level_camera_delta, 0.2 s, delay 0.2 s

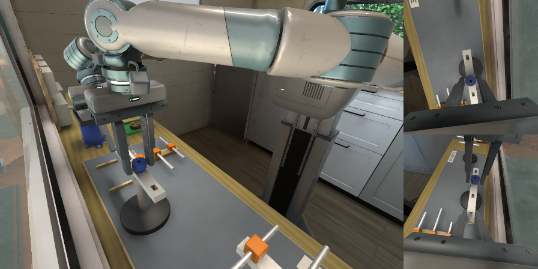R -204 285 431, 41 77 -48, -77 1 -64, 24. L -123 267 335, 0 100 0, -77 0 -64, 39. Base. Camera 436, 2 49 87, 100 -5 0

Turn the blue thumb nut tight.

R501501499500500500477 L500500500500503500461 B500500500
